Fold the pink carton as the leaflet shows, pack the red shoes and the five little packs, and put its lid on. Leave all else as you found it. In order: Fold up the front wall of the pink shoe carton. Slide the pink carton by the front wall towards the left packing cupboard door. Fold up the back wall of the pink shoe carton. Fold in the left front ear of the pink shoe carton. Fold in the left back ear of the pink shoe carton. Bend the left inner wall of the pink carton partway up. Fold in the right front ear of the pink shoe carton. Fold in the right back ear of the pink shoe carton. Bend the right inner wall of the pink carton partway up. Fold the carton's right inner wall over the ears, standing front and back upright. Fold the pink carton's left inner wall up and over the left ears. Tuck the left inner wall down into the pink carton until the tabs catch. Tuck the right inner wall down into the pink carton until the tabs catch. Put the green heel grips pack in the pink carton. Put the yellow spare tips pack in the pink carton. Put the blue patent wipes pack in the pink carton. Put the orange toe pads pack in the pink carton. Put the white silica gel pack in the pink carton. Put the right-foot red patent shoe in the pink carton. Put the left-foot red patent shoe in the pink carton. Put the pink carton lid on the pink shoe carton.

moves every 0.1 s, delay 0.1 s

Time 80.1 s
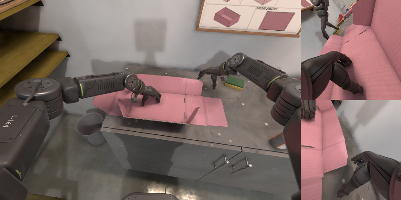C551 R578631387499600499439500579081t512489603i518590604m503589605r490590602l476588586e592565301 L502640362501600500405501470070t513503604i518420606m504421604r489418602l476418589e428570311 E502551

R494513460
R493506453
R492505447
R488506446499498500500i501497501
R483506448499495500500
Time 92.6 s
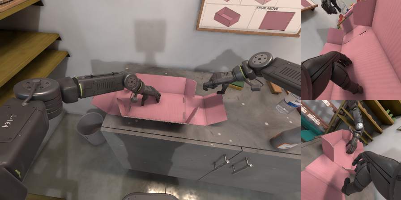C551 R570613356485599503403485520025t513513590i513566591m505537563r492534555l482533550e614557283 L502640362501600501405501470069t512503604i517422606m503421605r489418602l476418589e428569311 E502551

R489501506500497500500 L487518497498498503500 B501500490
R485501508500497500500 L483518497498497503500 B501500486
R480502510500496500500 L479518496499496504500 B501500483
R477502512500495500500 L476518496498495504500 B501500481
R474501512500495500500 L474518495498495504500 B501500479
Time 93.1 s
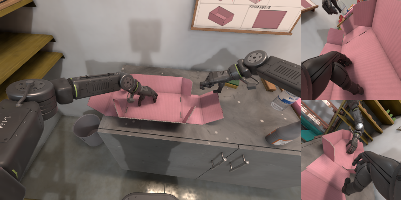C551 R566613358485599503403485517025t513513590i513566591m505537563r492534555l482533550e612557286 L497640362502600500406502467069t513505604i517424606m503422605r489418602l476418589e424569310 E502551

R473501513500494500500 L472518495498495504500 B501500477
R472502512500494500500 L472518494498494504500 B501500477
R473502511500494500500 L473518493498494505500e486495495 B501500479
R474502510500495500500 L475518493498495505500 B501500481
R477501509500495500500e483499514 L477518493497496505500 B501500483
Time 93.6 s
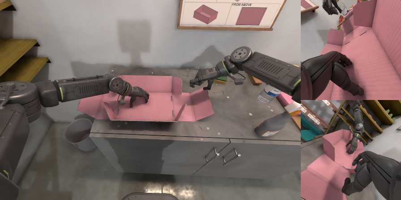C551 R555613362485599502402485509025t513513590i513566591m505537563r492534555l482533550e605559293 L487640361503600501409503460071t512506604i517426606m503420605r489418602l476418589e415568306 E502551

R480501508e485498513 L480518494497497504500 B501500486
R485501506500497500500 L484518494497497504500 B501500490
R490501504 B500500495
R494501503 L493517496
hold
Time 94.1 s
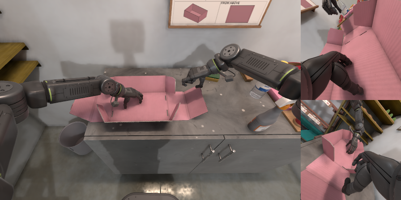C551 R548613364485599501401485504025t513513590i513566591m505537563r492534555l482533550e599558297 L479639359502600501411502455071t512505604i517424606m503418605r489418602l476418589e409565304 E502551

Lt501495501i501497500m500503501
Lt501493501i501500500
Lt501491501i500501500m500505500
Lt501489501i500503500m500506500
Lt501490501i500502501
Lt501492501i500501501m500505501
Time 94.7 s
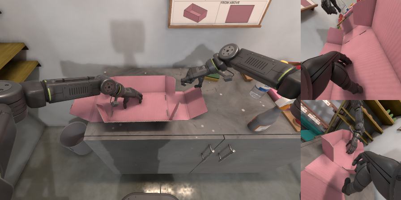C551 R547613364485599501401485504025t513513590i513566591m505537563r492534555l482533550e598558298 L479639359501600500411501455070t512502604i517422605m503417604r489418602l476418589e409565304 E502551

Lt500494501m500504501
Lt500496501i501500500m500502501
L498518498t500497501
hold
Lt500495500m500502501
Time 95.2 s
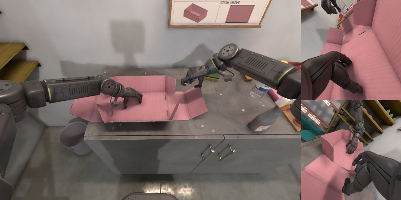C551 R547613364485599501401485504025t513513590i513566591m505537563r492534555l482533550e598558298 L479639359501600500411501455069t512502605i518422606m504419604r489418602l476418589e409565304 E502551

Lt500494500
hold
Re499499500 Lt500495501e505505501
Re498497500 Lt500496501e507503501
R499502501e497494501 Lt500497501i500499500e508502501
Re496492501 L497519497m499501501e510500501
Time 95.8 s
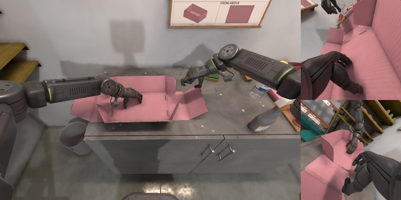C551 R547614364485599501401485504025t513513590i513566591m505537563r492534555l482533550e598559298 L479640359501600500411501455069t513502604i518422605m504419604r489418602l476418589e409565304 E502551

Re495490501 Lt500498500e511499501
Re494488502 L497519497i500498500e512498500
R500502502e493487502 Le513498500
Re493487502 Le514499499
Re492488502 Le515499499
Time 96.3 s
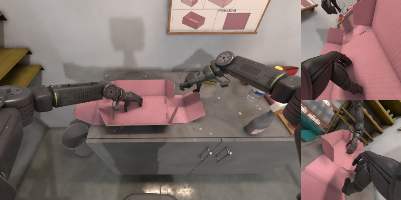C551 R547622364485599501401485504025t513513590i513566591m505537563r492534555l482533550e596563299 L479648359501600500411501455070t512503604i517422605m504419604r489418602l476418589e411570304 E502551

Re492488501 L497518497e515499498
R500501502e492488501 Le515500497
R499500501e493490501 Le515501497
Re494492501
L497517497
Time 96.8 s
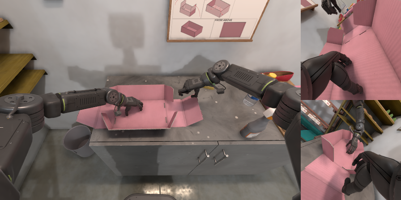C551 R547632364485599501401485504025t513513590i513566591m505537563r492534555l482533550e593568299 L479658359501600500411501455070t512502604i517422605m504419604r489418602l476418589e415577303 E502551

hold
Lm500501501
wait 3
Rt500496505i500507504m500501505r500500502
Rt501484510i500522505m499512522r499502515l501498505
Rt500471509i502533502m498543534r497524537l498507526
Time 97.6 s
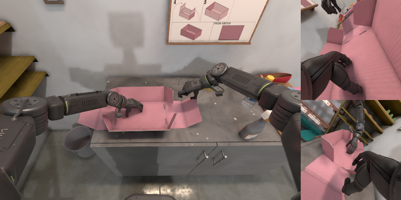C551 R547634364485599501401485504026t513513591i513567592m505537564r492534556l482533550e593570299 L479661359501600500411501455070t512502604i517422605m504419604r489418602l476418589e416579303 E502551

Rt500463497i505536495m498561525r497560537l494537537
Rt498470489m499559507r499573517l489568519
Rt499482488i503512495m500535495r501551499l492564497
Rm500518493r501521493l496539482
Rr500510494l502512489
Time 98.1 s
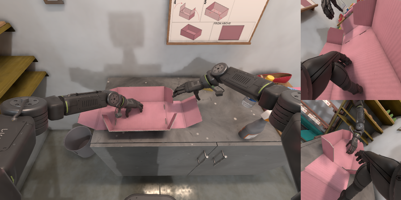C551 R547634364485599501401485504081t513471591i518609591m503603594r489601593l473591583e593570299 L479661359501600500411501455070t512502604i517422605m504419604r489418602l476418589e416579303 E502551

Rm500504498l502504495 L497516497
R500501501l501504495 L497509497
R501501501500501500500 L497498497
R503501500500502500500 L498479498
R504500498500503500500 L499459500499499502500
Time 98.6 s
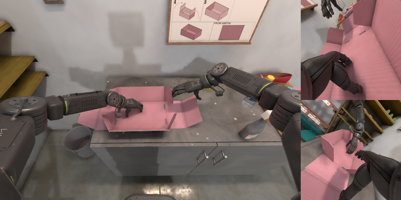C551 R547634364485599501401485504081t513469589i518610590m503610591r489611588l474605571e593570298 L478660359500600500411500455070t512501604i517421605m504418604r489418602l476418589e415578302 E502551

R506499494500503500500 L502445508500496501500t500501500i500499500
R508499492500504500500 L503445513500492501500e496463509
R508500493500504500500 L504460514500490500500
L502478511500492500500
hold
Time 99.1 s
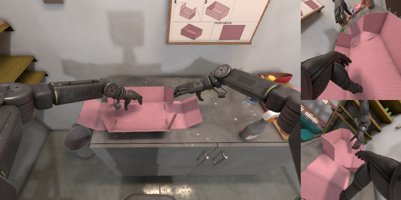C551 R549635362485599501402485508081t513469589i518610590m503610591r489611587l474605569e597569295 L479644361499600499414499449070t512502604i518419605m504420605r489418602l476418589e412566304 E502551

hold
L500499499
hold
hold
hold
